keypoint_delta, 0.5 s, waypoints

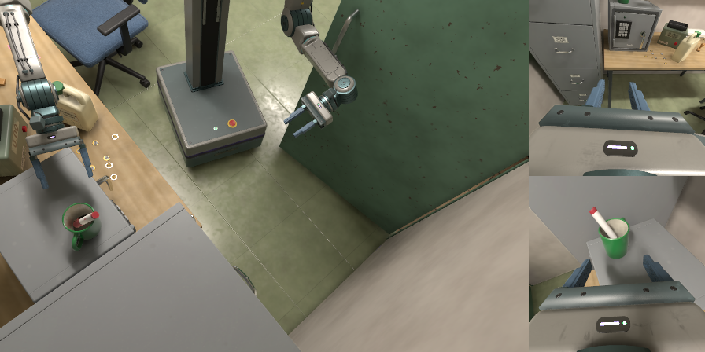R -338 996 385, 31 52 -80, -93 1 -36, 95. L 268 1106 648, -77 38 -51, -55 0 83, 44. Camera 2057, 15 91 39, 99 -16 0

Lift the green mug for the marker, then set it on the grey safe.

R498497505502501502503500500 L499499499500503501500502501
